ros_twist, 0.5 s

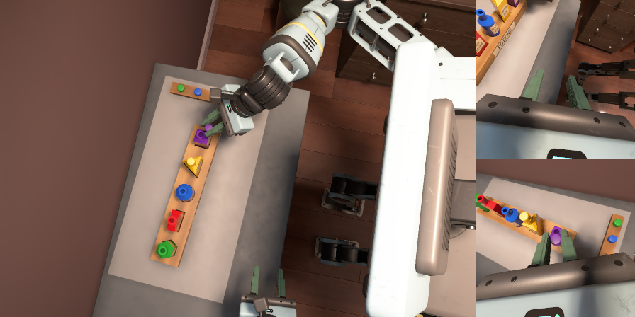R 574 -134 151, 60 35 -72, 49 -87 0, 19. L 372 181 190, 5 -70 -71, -100 -8 1, 42. Base. Camera 453 90 1076, 4 -17 -98, -98 -19 -1

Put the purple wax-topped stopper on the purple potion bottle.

right_twist: {linear: {x: -0.001, y: 0.003, z: -0.008}, angular: {x: 0.00, y: 0.00, z: 0.00}}
right_gripper: {position: 0.000}
left_twist: {linear: {x: 0.000, y: 0.000, z: 0.000}, angular: {x: 0.00, y: 0.00, z: 0.00}}
left_gripper: {position: 0.042}
cmd_vel: {linear: {x: 0.000, y: 0.000}, angular: {z: 0.000}}
